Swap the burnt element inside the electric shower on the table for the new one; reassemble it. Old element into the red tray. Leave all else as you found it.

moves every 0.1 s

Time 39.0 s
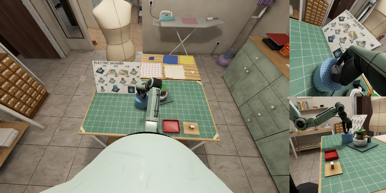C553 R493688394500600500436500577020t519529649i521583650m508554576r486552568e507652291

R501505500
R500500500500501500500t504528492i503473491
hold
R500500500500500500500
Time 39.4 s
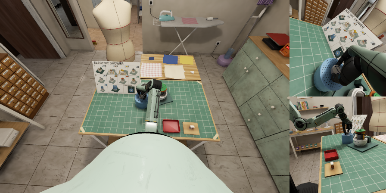C553 R493689394500600500437500578020t520529649i520583650m508554576r486552568e506652291

Rt504524493i504477493
Rt501510498i501490498
R500500500500499500500t499500500i500501500
R500500500t499499500
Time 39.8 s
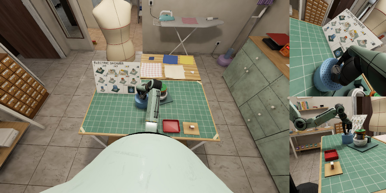C553 R493689394500600500436500577022t521528649i520584650m508554576r486552568e506652291

Ri500501500
Rt499500500
R500499500t500498500i500501500
R500490500t499494500i500505500m500499503r500499502
R501479500t499490500i500510500m500499507r500498506
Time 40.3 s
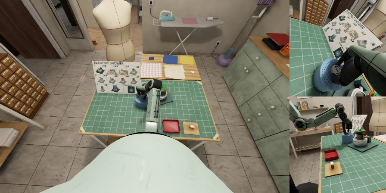C553 R493688393500600500436500577026t520525649i520587650m508554577r486552568e507652291

R506471502t500490500i500512500r500499506
R514467505t500490500i500511500m499500507r500499507
R524468510500499500500t500490500i500510500m499500507r500499506
R533472514t500490500i500510500r500498505
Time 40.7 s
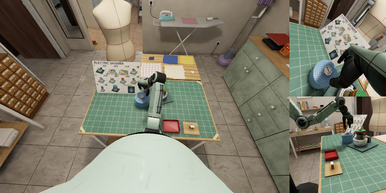C553 R500674396500600501436499577045t519512649i520601650m508553586r486550576e510649297

R541480516499499500500t500489500i500510500m500500504
R545488517499498500500t500489500i500511500
R546492518t500488500i500511500r500500501
R546494518500499500500t500490500i500509500
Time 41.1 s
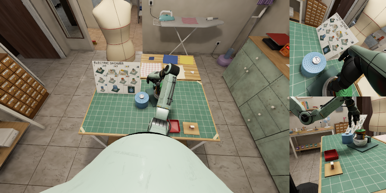C553 R519667403499600499434500575066t519498649i519615650m508553590r486548579e519641308

R542495516
R536498514
R524504509501499499500
R512511504
